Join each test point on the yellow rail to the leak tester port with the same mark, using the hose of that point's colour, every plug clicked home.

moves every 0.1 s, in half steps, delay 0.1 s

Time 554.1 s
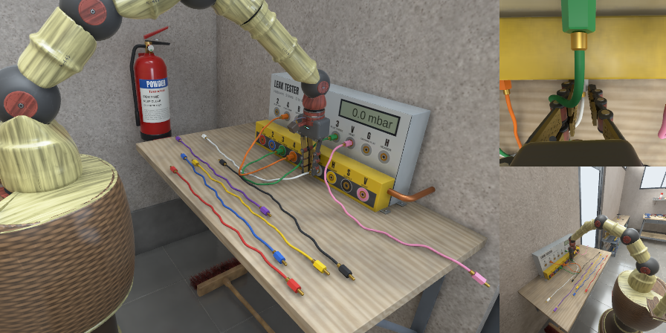C525 R558617503508599507559500419016e474490463

R539482527
R538480525508500490500
R536482524
R525484516506500491500
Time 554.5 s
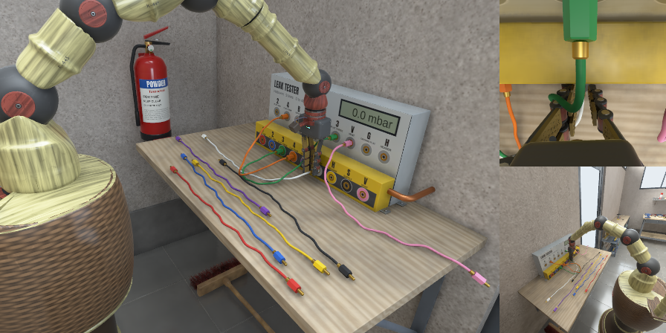C525 R559618504508599507560500420016e475492464

R512488509504502493500
R503492503501502496500
R495494497500502498500
R495496497
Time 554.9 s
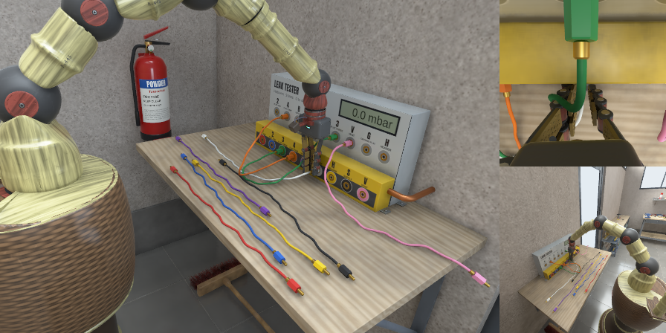C525 R559618504509599506560500420016e475490464

hold
hold
R495494497500502500511
hold
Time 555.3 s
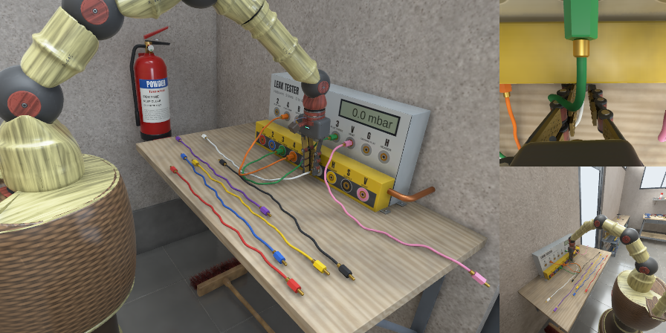C525 R559618504509599507559500420016e474489463

hold
hold
hold
hold
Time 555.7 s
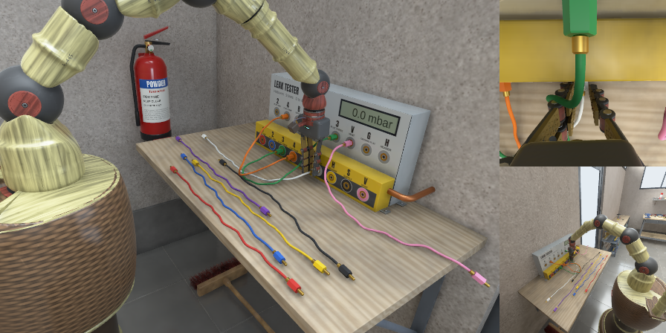C525 R558617503509599506559500419023e473488463

R498498502
hold
R496482499
R491454496
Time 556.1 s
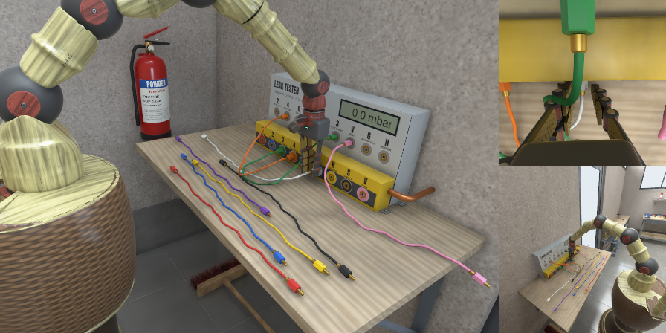C525 R558618503509599506559500419027e474489463

R487420493500510502503
R486396491497524503500
R492382490497534505500
R494384489496538507500
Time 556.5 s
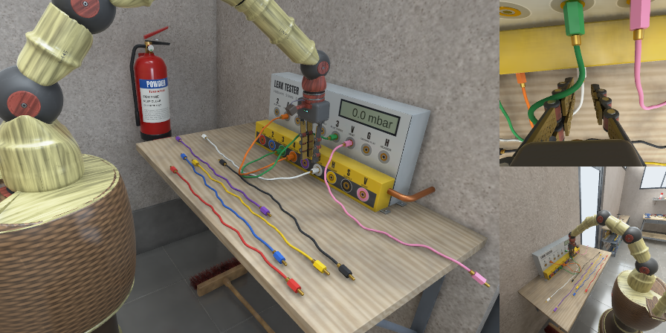C525 R556602502509600505550500413029e469481461

R508406471496540509500
R530438445498540510500
R552466421498540510500
R561484407498540510500
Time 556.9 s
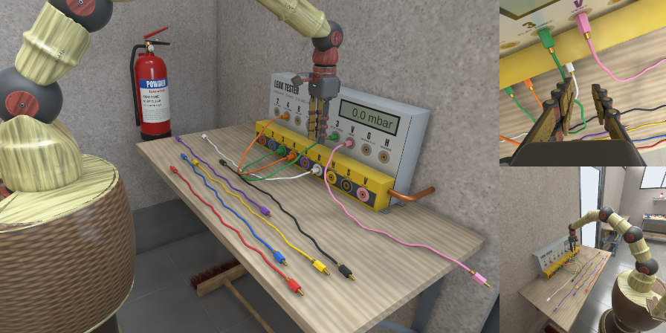C525 R560585494504600501524500403030e467475457

R564488403498540508500
R562490403498540508500
R561488407499540506500
R561490407501538506500
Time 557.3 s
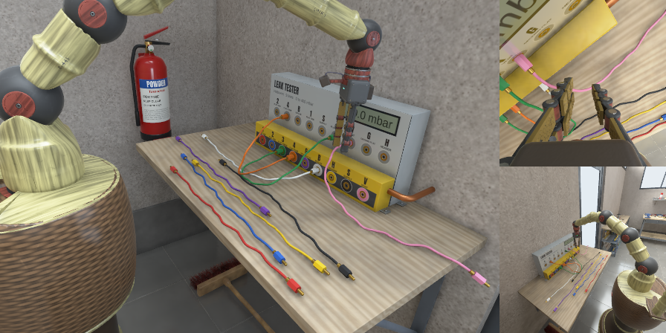C525 R574584474497600500496500400030e477483449

R561496407501538506500
R559508408501540506500
R552534421501540506500
R540564437503540507500
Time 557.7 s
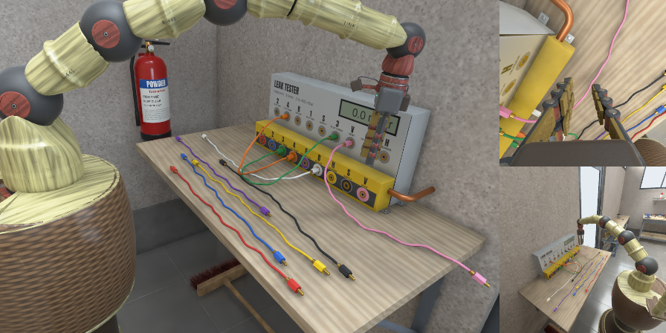C525 R587584455492600503468500405030e488496440

R526580456503534505500
R514574472502528502500
R505548485500518500500
R497520493500508500500
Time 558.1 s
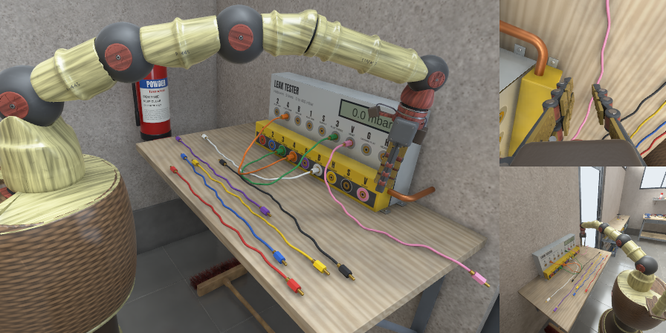C525 R594600447489599507447500415030e497513434

hold
hold
hold
hold
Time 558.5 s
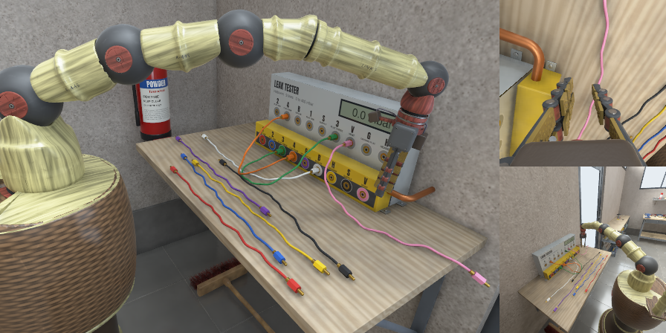C525 R594601446489599507446500416030e497515433

hold
R494496501
hold
hold
R494496499
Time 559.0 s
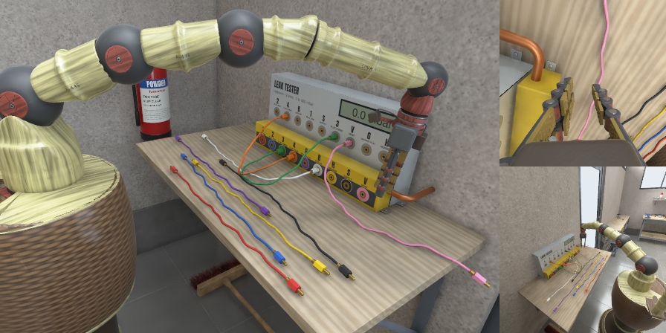C525 R594601447489599507446500416030e497515433

hold
hold
B500495500
B500487500
B499476500
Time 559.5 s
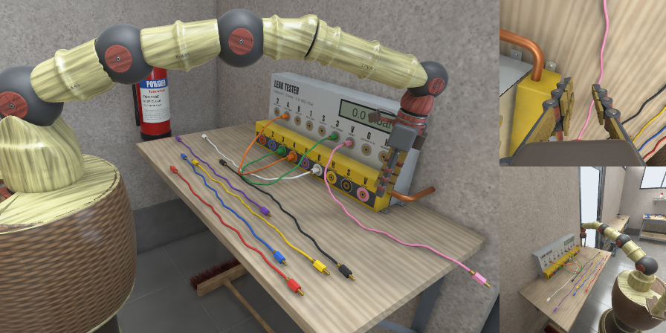C525 R594601446489599507446500416030e498515433

B499467500
B499459500
B498452500
B498447500
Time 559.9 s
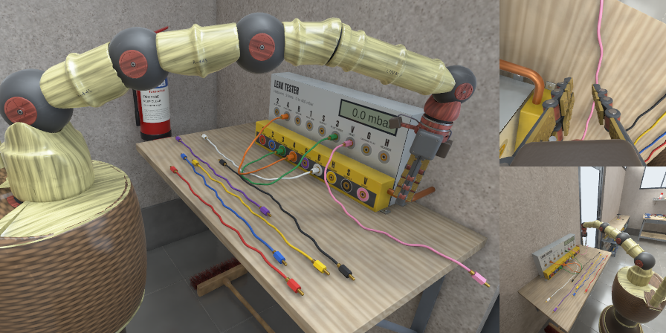C525 R605602436489599507446500416030e507516424

B498443500
R494494501 B498442500
B498442500
B498444499
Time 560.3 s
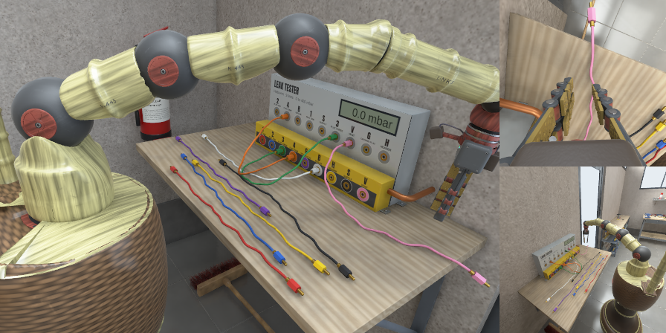C525 R622601420489599507446500416030e523515409

B499448499
B499454500
B499461500
B499469500
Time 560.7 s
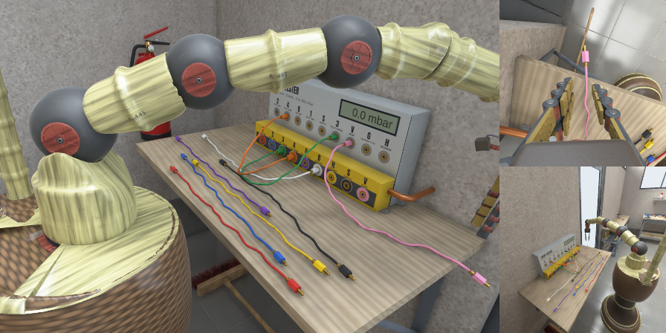C525 R637601406489599507446500416030e539514394

B499479500
B499489500
hold
hold
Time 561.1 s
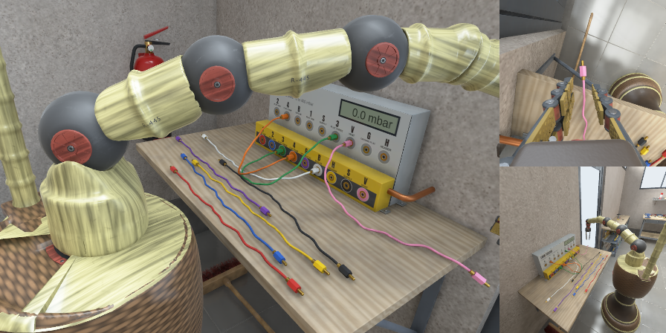C525 R643601400489599507446500416030e546514388

hold
hold
R497502497
R491522502
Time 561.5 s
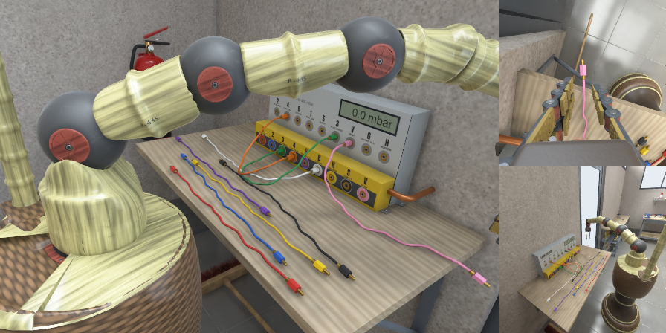C525 R642601400489599507446500416030e546515387

R484546507498498498500
R477578511497496495500
R477592511497496493500
R477592509
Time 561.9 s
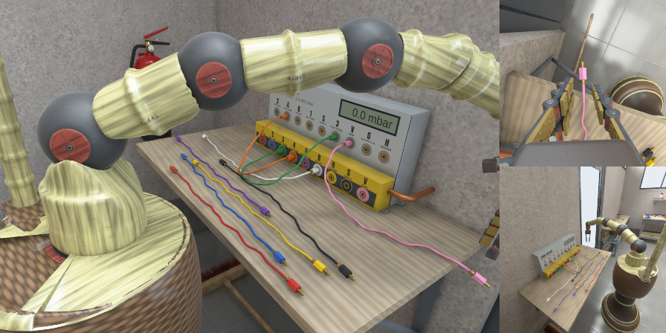C525 R640614402491599506447500415030e545515388

R484580507498498498500
R491556504
R493534503500500498500
R496510499
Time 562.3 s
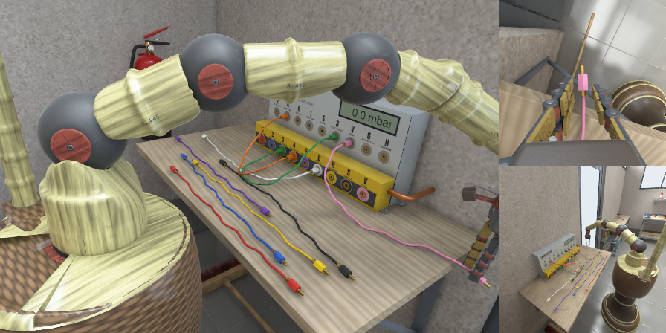C525 R638629403492600504448500414030e546520390

hold
hold
R496494499500500500470
hold
hold
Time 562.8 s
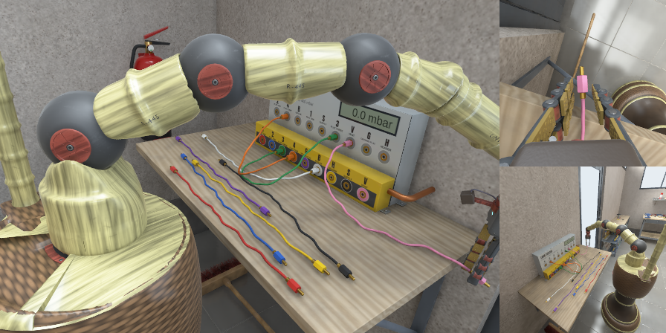C525 R638630403492600505448500415030e546520390

hold
R496496501
hold
hold
hold
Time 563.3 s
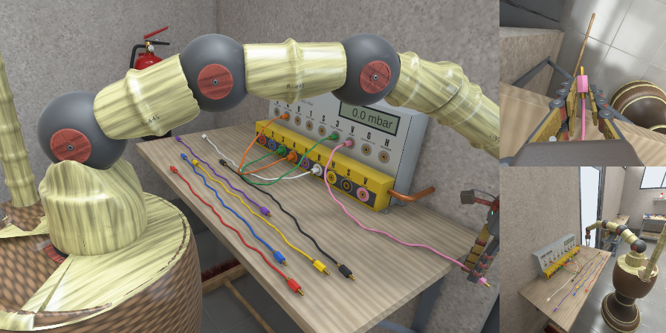C525 R637630403492600505448500415016e546520390

hold
hold
hold
hold
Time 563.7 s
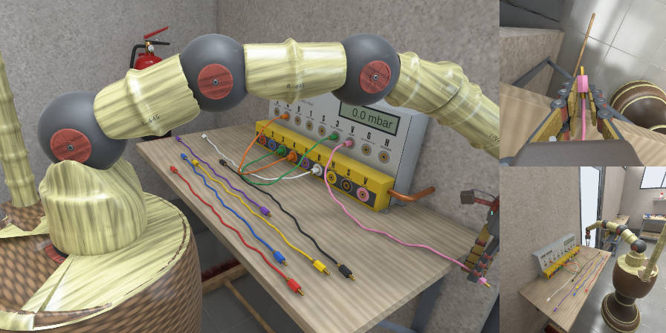C525 R638630403492600505448500415015e546520390

hold
hold
hold
hold
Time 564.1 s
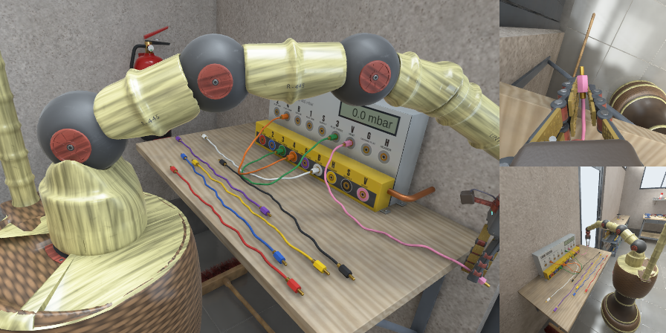C525 R638630403492600505448500415014e546520390

R498494500
hold
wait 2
R496470499498498498500
R496440499498496498500
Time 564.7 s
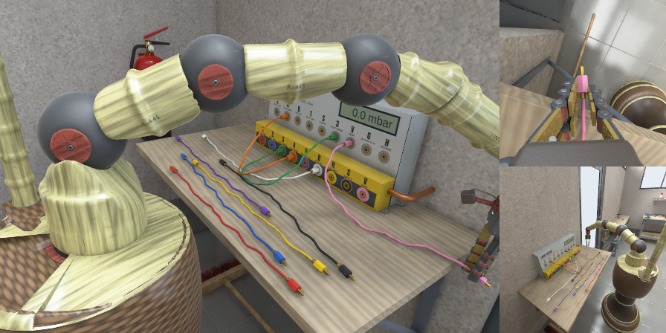C525 R638630403492600505448500415014e546521390

R491406504497486493500
R479400514495478493500
R460408534496472491500
R439428554496470491500
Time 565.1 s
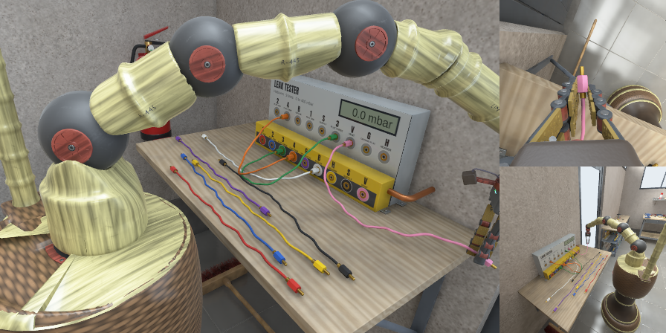C525 R636615404496600503456501410014e541507391

R424446566496472491500
R422450569496472491500
R420452569498472491500
R422452567498474491500
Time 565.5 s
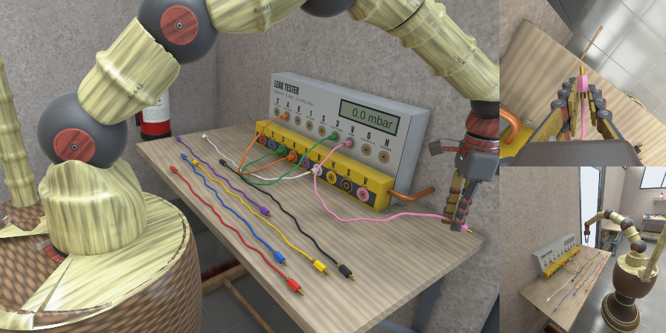C525 R623603417504600499475500403014e528486398

R422452567498474491500
R420454569500474492500
R420454569500472490500
R420452569500472490500
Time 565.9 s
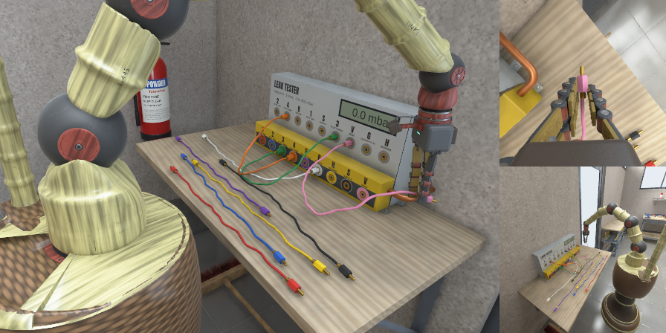C525 R607594431511599499494500400014e513472403

R420452569502472490500
R422454569502472490500
R420458569502474492500
R422468567502472492500
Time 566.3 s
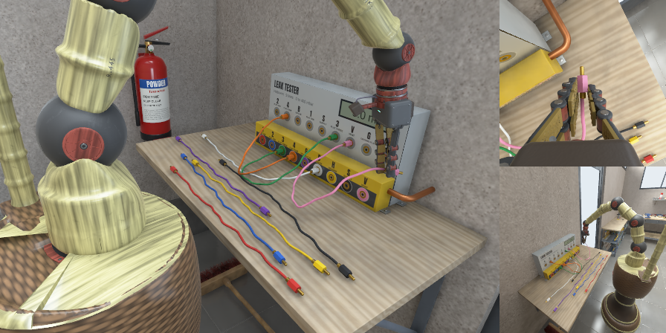C525 R590585445519598503514500401014e497461406

R438512552504472491500
R458564534504470489500
R474600517506472491500
R485608511506472491500
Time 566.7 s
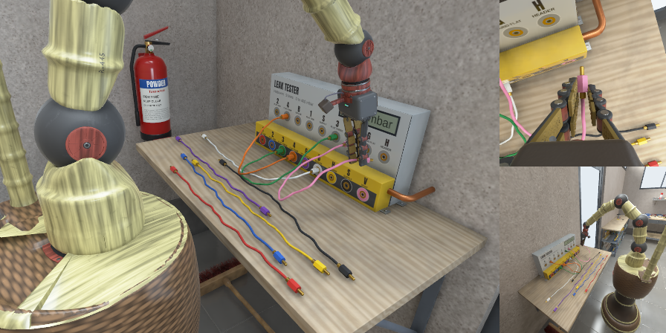C525 R577588456526596509534499406014e488458408

R497608512506472491500
R509602514506474489500
R519584516506480491500
R522560513503488495500
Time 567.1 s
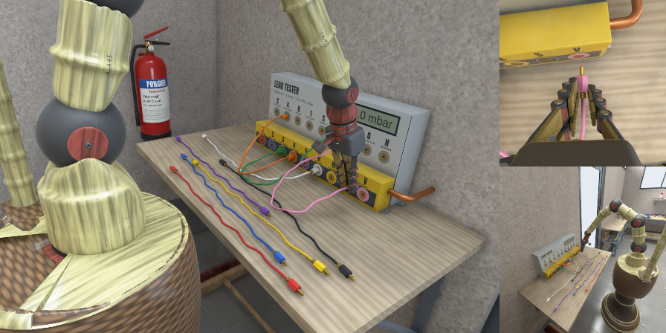C525 R577610460529594518552500414014e496467412

R515530507502494498500
R506508501
hold
hold
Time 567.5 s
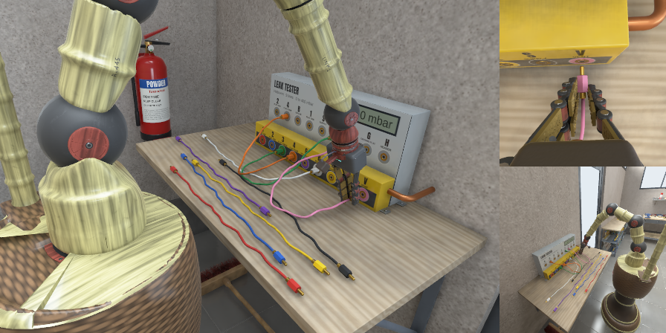C525 R580619462530593521557501418014e502473414

hold
hold
R500498498
R500500498
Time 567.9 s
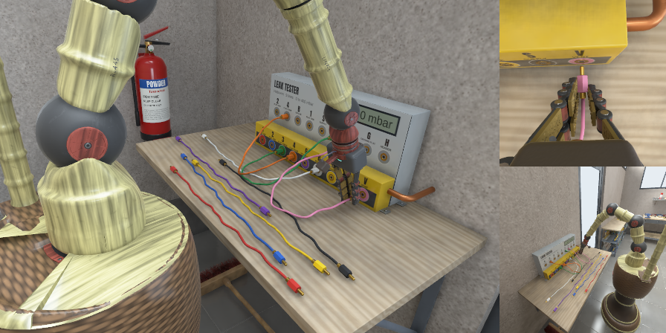C525 R580619462530593521557501418014e502473414

hold
hold
hold
R500496502
R505496505500498498500
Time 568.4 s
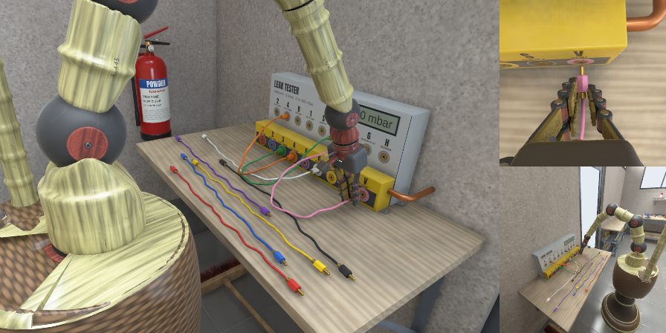C525 R580619462530593521557501418014e502474414

R509496506
R511496506
R512496509
R514494509
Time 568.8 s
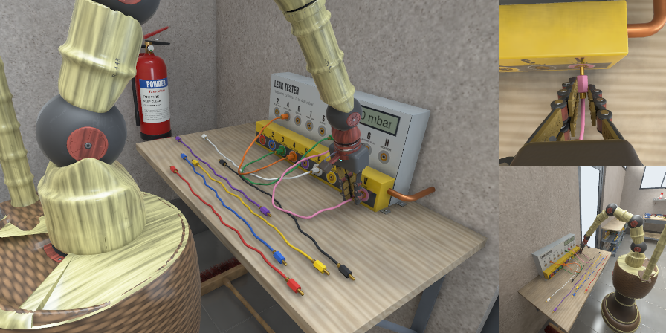C525 R582619463530593521557500418014e503474415

R513494507
hold
hold
R518492510503500495500
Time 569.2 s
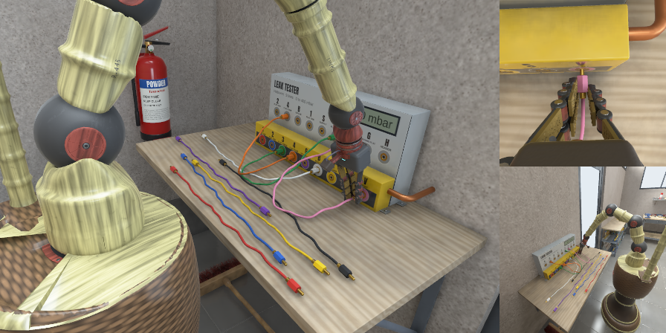C525 R583619464529593521557500418014e504475416

R525490516504500493500
R527488518504500493500
R532486521
R540484525506498491500
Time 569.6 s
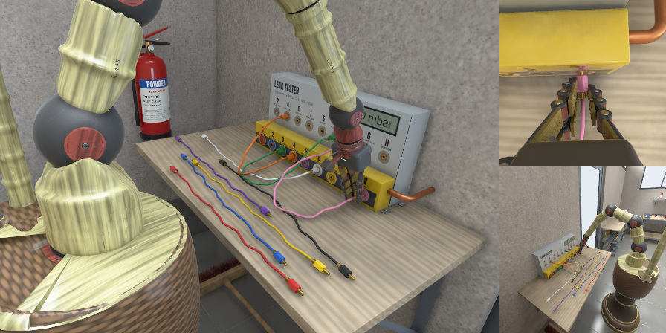C525 R584619464530593521557500418014e504476416

R545482528508498490500
R545482528
hold
R527484516504502491500
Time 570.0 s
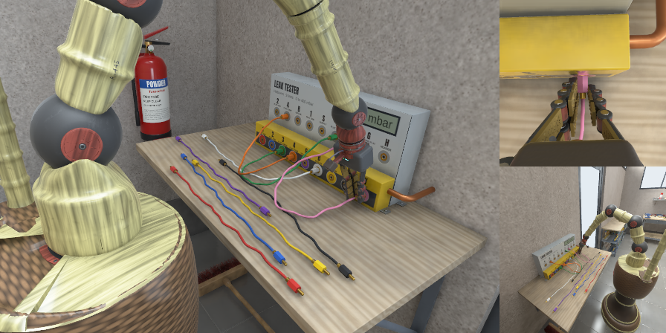C525 R585619465529593522559501419014e506477416

R516488510501502494500
R505492503501502496500
R498496498500502498500
R497496495
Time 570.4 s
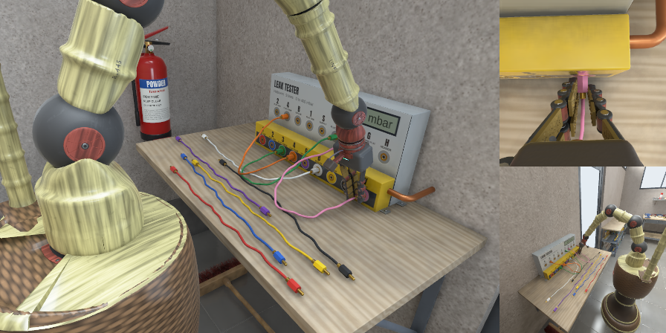C525 R585619465529593522558500419014e505476416

R497496495500502500500
hold
hold
hold
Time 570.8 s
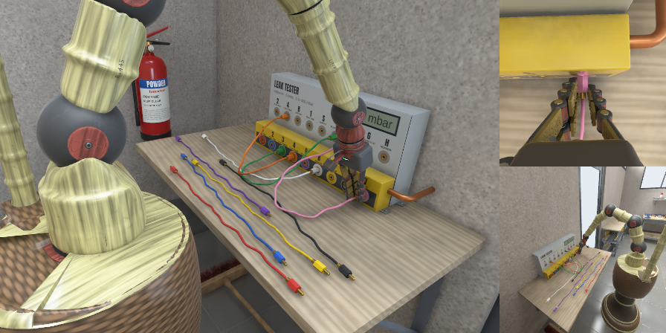C525 R585619465530593521558500419014e504476416

hold
R497496495500502500513
hold
hold
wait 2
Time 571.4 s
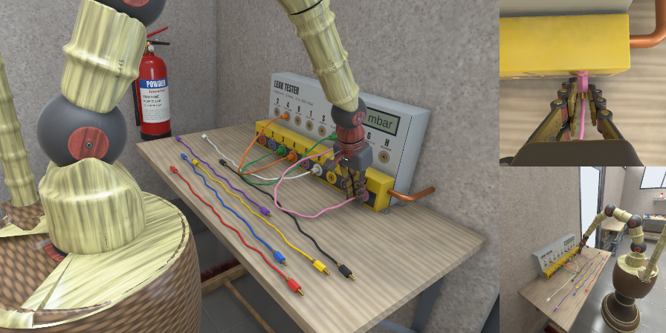C525 R585619465529593521558500418017e504476416

hold
hold
R498498502
R494484499
